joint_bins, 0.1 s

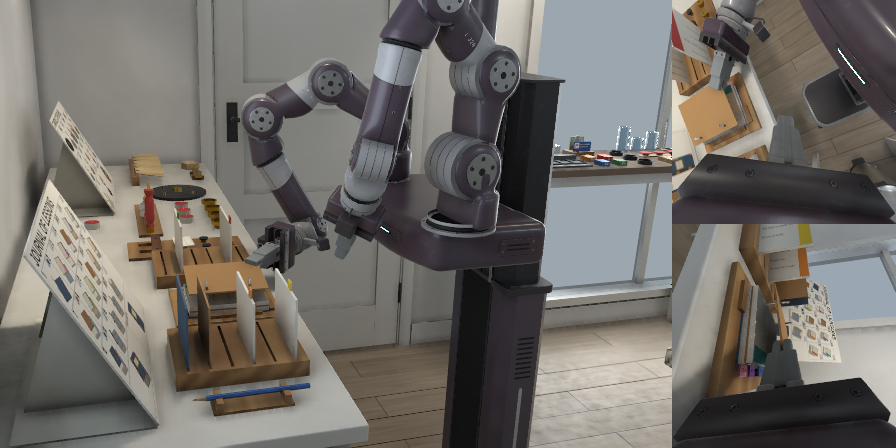R joints 13 50 57 104 -59 -102 60, 373 -71 931, 72 69 -8, 1 11 99, 2. L joints 8 -11 41 137 65 35 -19, 242 97 1006, 3 -52 -85, -77 54 -36, 0. Torso joints 752. Base. Camera 645 1284 1426, -30 -91 -28, -95 30 3

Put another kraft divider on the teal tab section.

126 129 129 127 132 128 125 0 128 128 128 128 128 128 128 1 128 128 128 128
